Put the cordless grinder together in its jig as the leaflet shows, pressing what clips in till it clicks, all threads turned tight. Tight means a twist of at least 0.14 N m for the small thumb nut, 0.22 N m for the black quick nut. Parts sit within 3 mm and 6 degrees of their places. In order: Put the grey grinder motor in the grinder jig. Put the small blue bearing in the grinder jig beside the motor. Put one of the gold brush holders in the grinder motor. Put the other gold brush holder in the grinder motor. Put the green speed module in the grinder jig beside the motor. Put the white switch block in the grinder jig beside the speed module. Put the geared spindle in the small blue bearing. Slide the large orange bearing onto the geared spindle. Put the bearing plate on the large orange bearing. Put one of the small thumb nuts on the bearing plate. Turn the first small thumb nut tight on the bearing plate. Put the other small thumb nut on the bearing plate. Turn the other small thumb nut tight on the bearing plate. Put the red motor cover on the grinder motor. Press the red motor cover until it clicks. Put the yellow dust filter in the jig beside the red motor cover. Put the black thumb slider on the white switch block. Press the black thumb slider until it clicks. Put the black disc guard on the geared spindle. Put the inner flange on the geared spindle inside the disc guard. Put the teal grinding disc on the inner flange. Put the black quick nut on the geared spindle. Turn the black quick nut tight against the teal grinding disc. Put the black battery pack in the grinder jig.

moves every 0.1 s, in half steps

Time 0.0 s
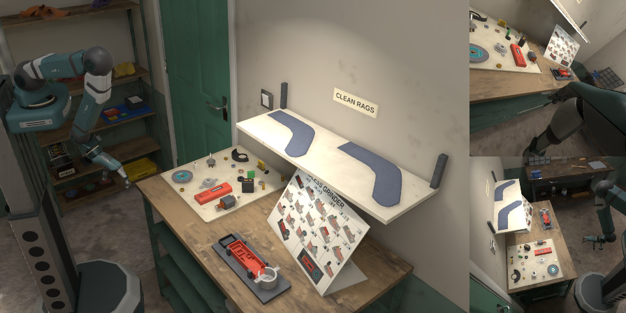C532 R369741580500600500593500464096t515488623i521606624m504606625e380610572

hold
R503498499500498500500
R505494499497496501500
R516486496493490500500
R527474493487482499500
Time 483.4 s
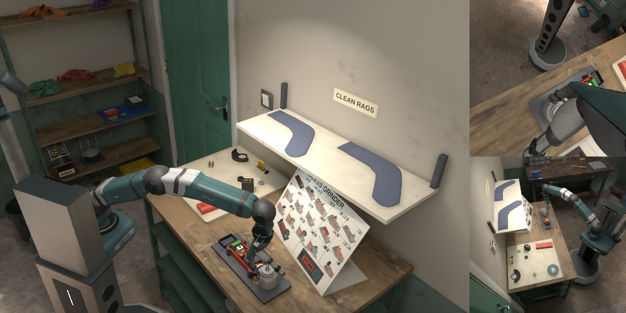C532 R519755469549580465435560547096t515488623i521602625m504606625e431689509

R496512495500518500500
R488510486500562500500
R477508477498602499500
R469508479498618499500m500504501
R464508485498622499500
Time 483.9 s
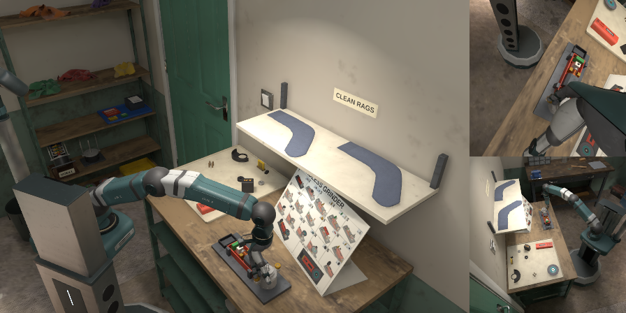C532 R513756465521580444471560575096t515488623i521602625m503604625e431690507

R464508494498622499500m501505500
R463510499500622500500m501506500
R465510507500622500500
R467510515500622500500m501507500
R470510522500622500500
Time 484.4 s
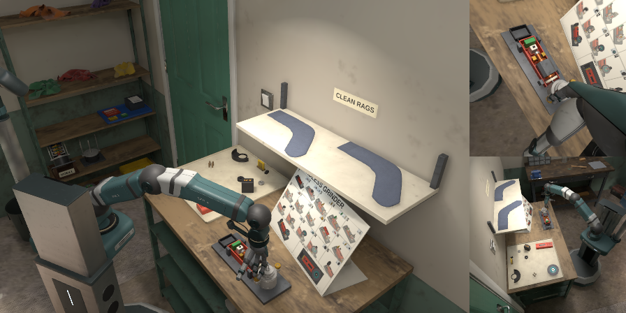C532 R502755467463580453551560562096t515488623i521602625m504604625e429687507

R476510528502620501500m501507500
R483510532502620501500m501507499
R490510536502618504500
R496510537502618504500m501508499
R505510538502618504500
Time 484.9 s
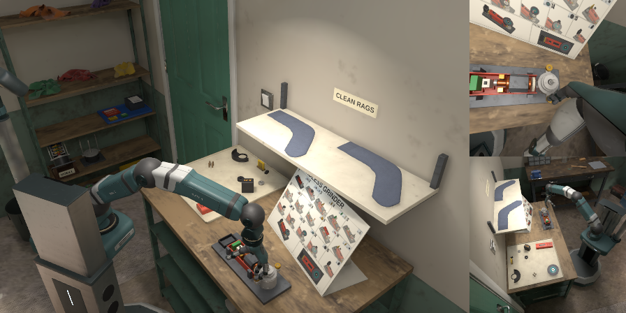C532 R499755477442581508580559489096t515488623i521602625m504605625e425681508

R511510535502618504500
R519510530502616504500m501508499
R526510527502614504500
R529510522502616504500m502508499
R533512515501616503500
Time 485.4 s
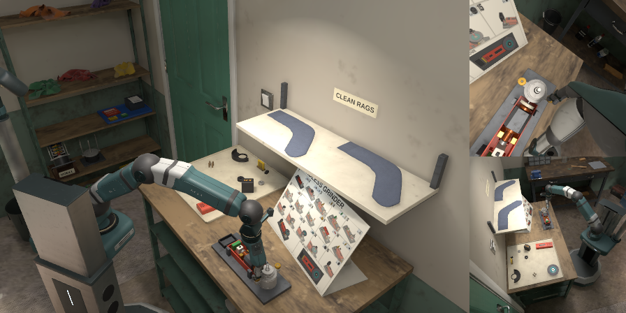C532 R506755486482580557526560424096t515488623i521602625m503606625e424679510

R535512507501616503500m503508499
R537512501501614503500
R536512494502614501500
R535512489502616501500
R532512482500618500500m502508499
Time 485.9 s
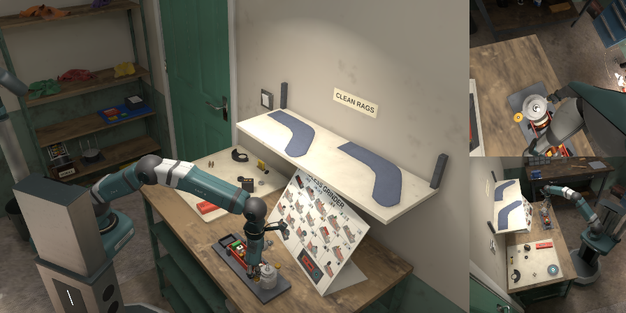C532 R515755485533580550457560433096t515488623i521602625m504606625e426681511

R528512473500618500500
R520512468500618500500
R513512463500620500500
R508512467498602499500
R506512478499560497500
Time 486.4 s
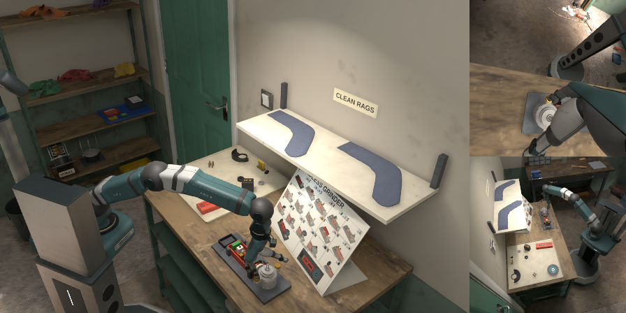C532 R520755476559581500419559500096t515488623i521602625m505607625e430686510

hold
Rm501507500
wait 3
Rm501507499
hold
R505506496m501506499
R504496498
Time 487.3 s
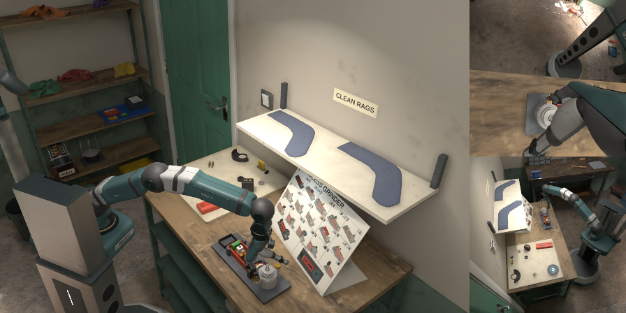C532 R520755474559581495420559507096t515488623i521602625m504607625e430687510

R505492508499472497500m502506499
R501494522499428497500
R495496532499396497500m501500500
R486498534499384497500m499495501
R480498530500382500500m498494501
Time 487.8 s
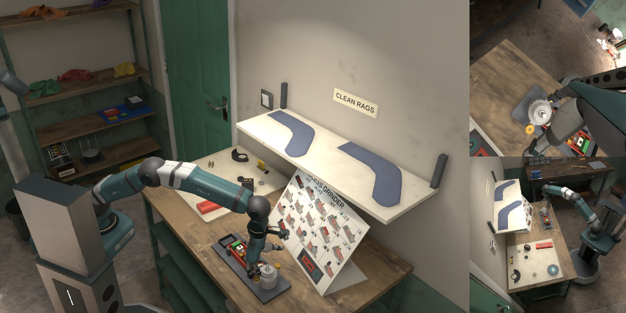C532 R519754482548580536436560452096t515487623i521602625m505610625e428683511

R476500525500384500500
R471500520500386500500
R467500515500386500500m500499500
R465498507500386500500
R465500500500386500500
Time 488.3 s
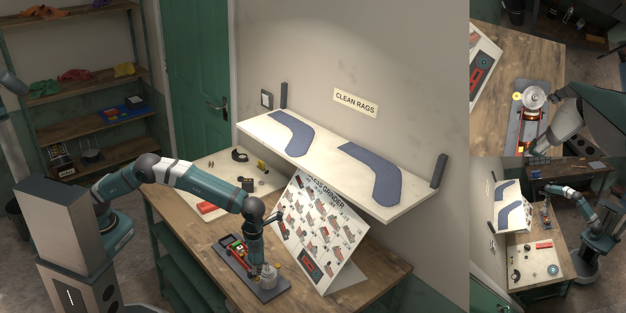C532 R509754487496580560506560420096t515488623i521603625m504607625e424679511

R466500494500386500500
R468500487500386500500
R470500480500386500500
R473502474500386500500
R480500471500386500500
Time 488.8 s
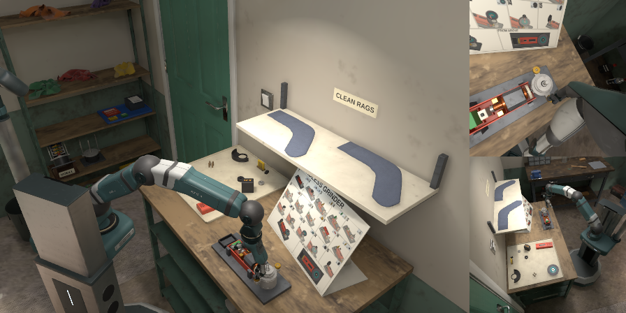C532 R500754482450580533567560455096t515488623i521603625m504606625e424679509

R486500468500386500500
R494500464500384500500
R501500463500384500500
R507500465500384500500
R515500467500382500500
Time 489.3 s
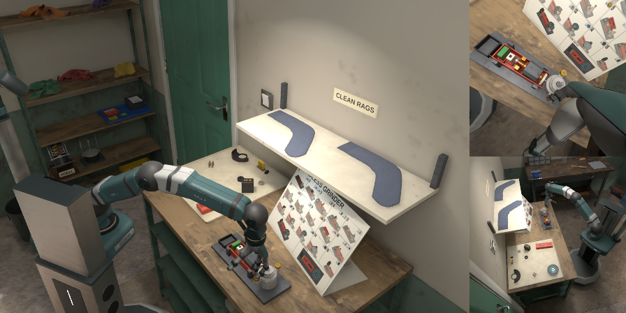C532 R499754470448580470570560540096t515488623i521603625m504606625e427684507

R522500471500380500500
R528500477500382500500
R531500484500382500500
R534500490500380500500
R536500498500378500500
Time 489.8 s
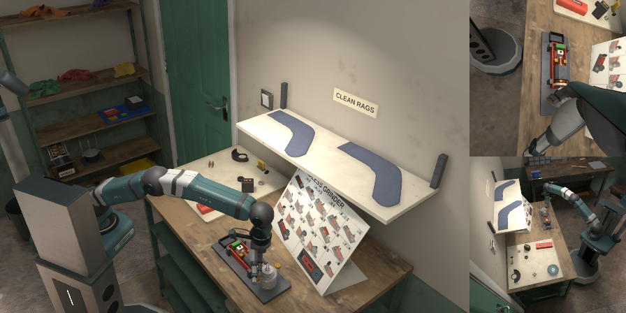C532 R509754464500580440500560580096t515488623i521603625m504606625e430689507

R537500504500380500500
R535500512500380500500
R534500518500380500500
R524504519500408500500
R511508509500454500500
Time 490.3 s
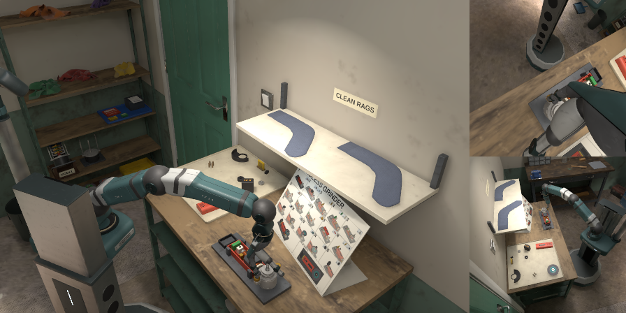C532 R518755469548580464436560548096t515488623i521603625m504606625e431689508

R503512502
R500512500
R491512495500530500500
R482510484500576500500
R473508479500610500500m500503500
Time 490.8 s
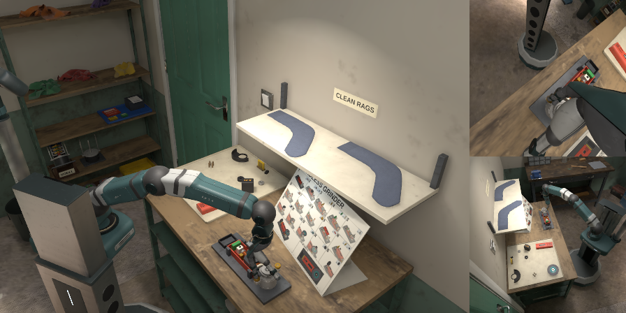C532 R515756467535580451453560565096t515488623i521603625m503603625e431689508

R468508480498620499500m501505500
R465508488498624499500
R464508494498624499500m501506500
R463508503500622500500m501506500
R463508510500622500500m501507500
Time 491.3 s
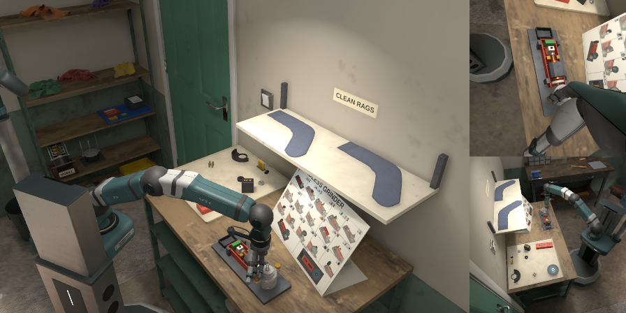C532 R505756466475580445534560572096t515488623i521603625m504604625e430689507

R468510518500622500500
R473510526502620501500m501507499
R480510530502620501500
R485510533501620503500m501508499
R492508537502618504500
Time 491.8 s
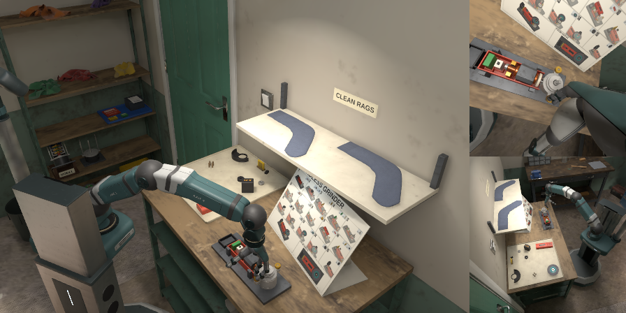C532 R499756475441581493580559508096t515488623i521603625m504605625e426683507

R499510539502618504500m501508499
R508510537502616504500
R514510534502616504500m502508499
R521510531502616504500
R526510527502616504500
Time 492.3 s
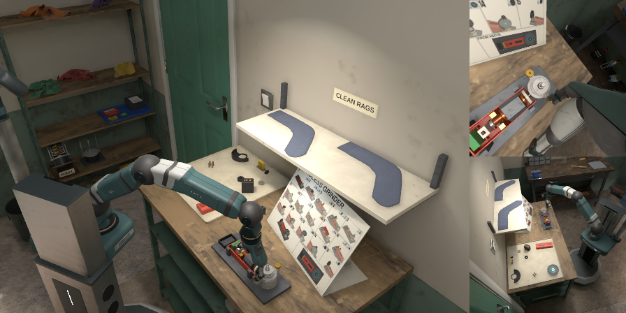C532 R502756484460581543556559442096t515488623i521603625m503606625e424679509

R531510521501614503500m503509499
R536510515501616503500
R536512506502616501500
R538512500502616501500
R536512491502616501500
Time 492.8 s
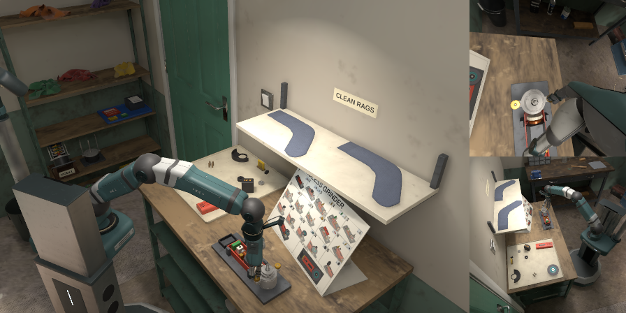C532 R512755486515580558481560422096t515488623i521603625m503607625e425679511

R535512484502614501500m503507500
R531512477500616500500m503507500
R527512472500618500500
R520514468500620500500
R515514464498620499500m502505499
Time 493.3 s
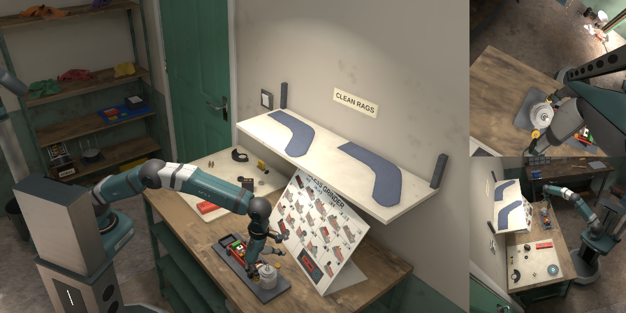C532 R520755478558580513421559484096t515488623i521603625m505609625e429684510

R509514470499592497500
R508514484498546496500
Rm501503500
Rm500502501
Rm500501501
hold
Rm500500501
hold
R507510500m499499501
R507502500
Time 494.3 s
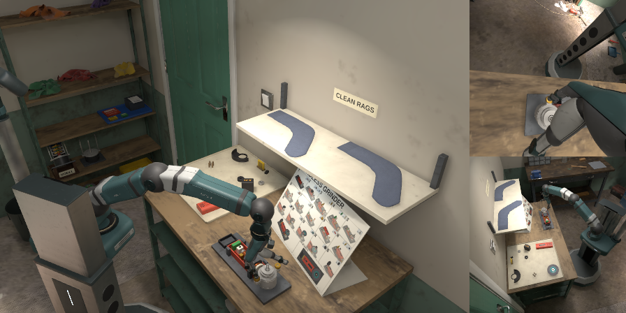C532 R520755474559581495420559508096t515488623i521603625m505609625e430687510

R508494502498492496500m499498501
R506492513499454497500
R499492525499414497500
R490496532499394497500m500499500
R486500531499390497500
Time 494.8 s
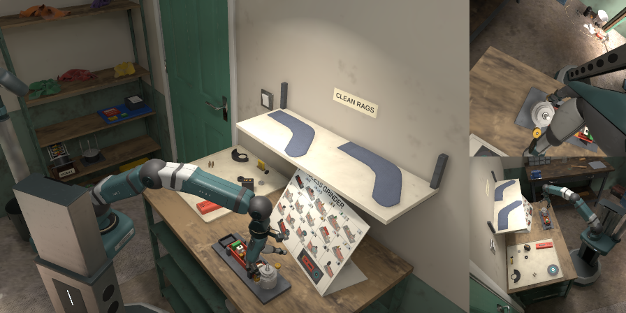C532 R520754479557580518424560476096t515488623i521603625m504607626e428683511

R481500528500390500500
R475500522500392500500
R471500517500392500500
R468500514500392500500
R468500506500392500500
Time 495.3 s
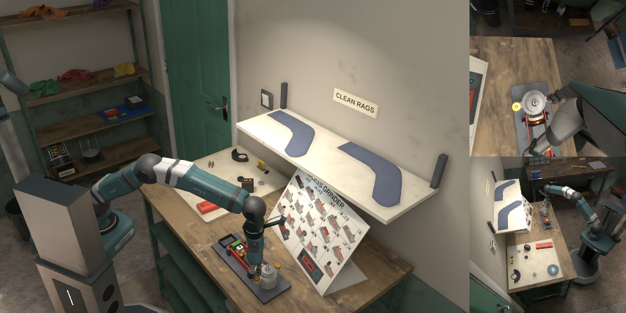C532 R513754486518580557476560424096t515488623i521603625m504607626e425679511

R467500501500392500500
R468500495500392500500
R470500489500394500500
R472500481500394500500
R474500477500392500500
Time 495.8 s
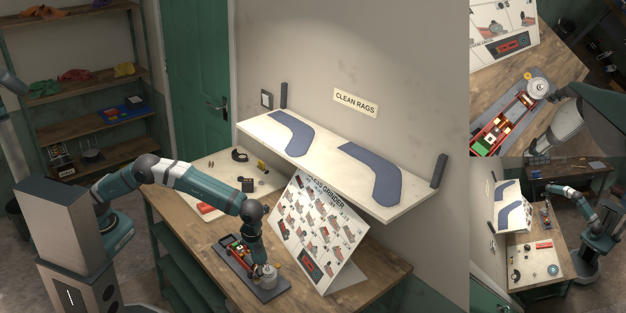C532 R502754484460580545554560440096t515488623i521603625m504607626e424679509

R481500474500392500500
R485500470500392500500
R492500467500392500500
R495502469500400500500
R498508480500436500500
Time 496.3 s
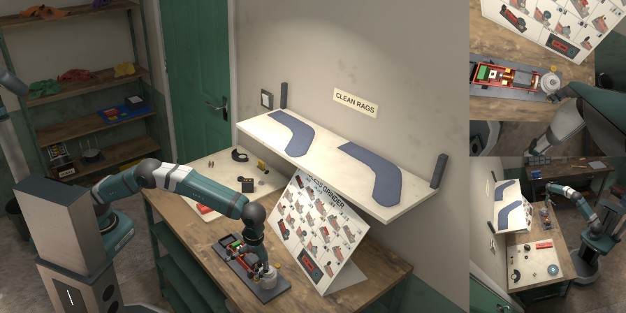C532 R498754475441580494580560507096t515488623i521603625m504607626e426682507

R500512493
R500514500
R500512504500510500500
R498510515501548503500
R498510527502586504500
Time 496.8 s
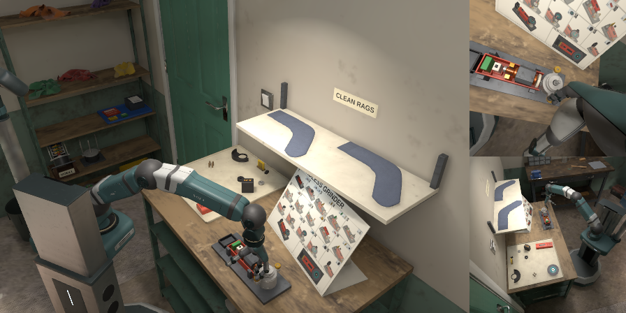C532 R499756475441581495581559506096t515488623i521603625m504604625e426682507

R504510533502606504500m500503500
R508514533502610504500m500503500
R514516532502610504500m501503500
R517518529502608504500m501504500
R521520527502608504500
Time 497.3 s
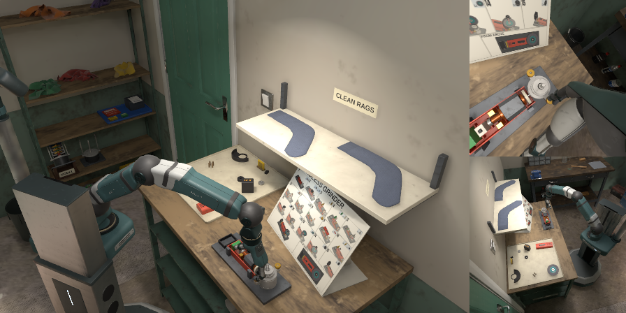C532 R503756483462581544554558439096t515488623i521603625m503604625e424679509

R526522523504608505500m502505501
R529522518504608505500m502506501
R532522513504610505500
R533522508504610505500m503507501
R534522502504608505500
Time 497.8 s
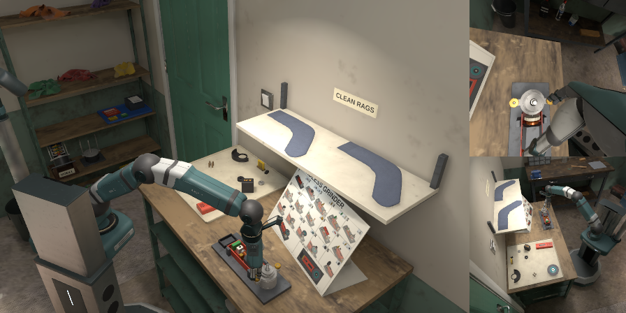C532 R512756485515580558483560422096t515488623i521603625m503605624e425679510

R534524495502608504500m503507502
R534524490502610504500
R530524485502612501500
R526526481500612500500m501507501
R520526475498612499500m499506501
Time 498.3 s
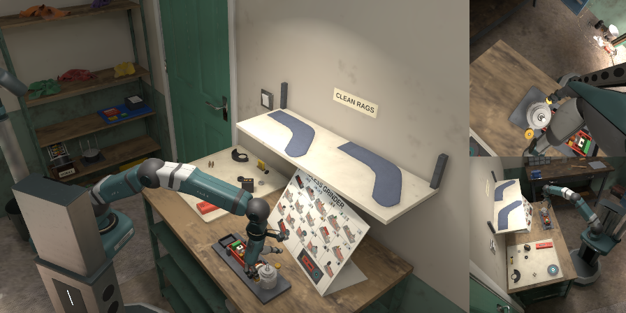C532 R518755480552580529429560463096t515488623i521603625m506607625e428684510

R518526474498604496500
R516526482496566495500
R514526492497528493500m497506501
hold
Rm496506500
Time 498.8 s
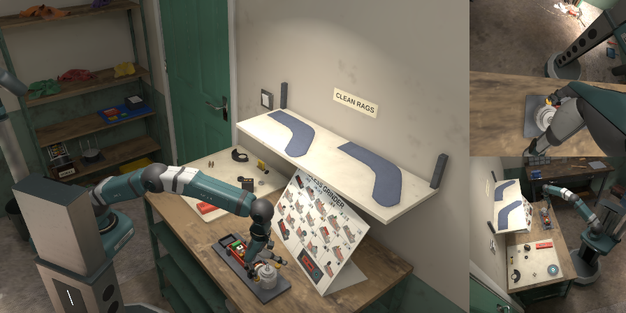C532 R519756474558582496419558508096t515488623i521604625m506606626e430688509

hold
Rm496507500
Rm496507500
hold
R513518501m496507500
R515504502
R514492504m496507500
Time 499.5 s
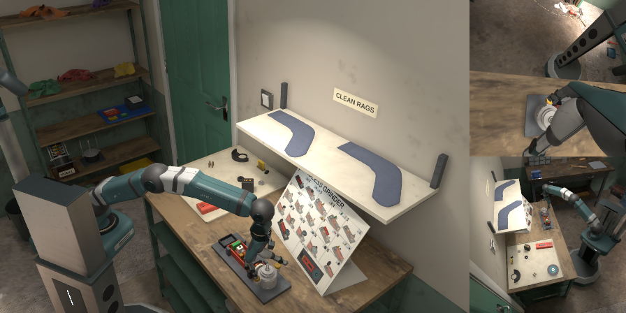C532 R520755474558581496419558507096t515488623i521604625m505610626e430688509

R510486503
R503482502m497501499
R500478500m501496500
R499482497m503494500
hold
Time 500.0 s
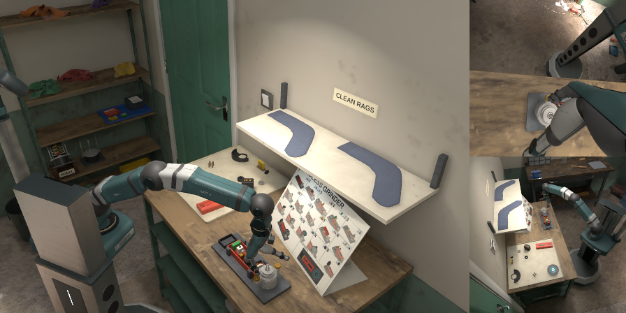C532 R521751474560580494421560507096t515487623i521604625m503608625e429686510

hold
hold
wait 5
R501500503
hold
hold
